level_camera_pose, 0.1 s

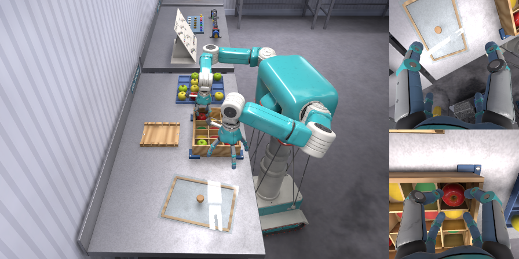R 39 982 1240, -6 100 6, 72 0 70, 54, tips 0 -33 123, 33 0 123, 0 34 123, -33 0 123. L 121 772 733, 0 100 0, -20 0 98, 126, tips 0 73 123, 73 0 123, 0 -73 123, -73 0 123. Base. Camera 1067, 0 67 74, 100 0 0
R510746560494600506572500570054t500500500i500500500m500500500r500500500 L530693433500600500480500598126t500500500i500500500m500500500r500500500 B500500500

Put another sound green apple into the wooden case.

R511739566494600506572500570054t500499500i502500500
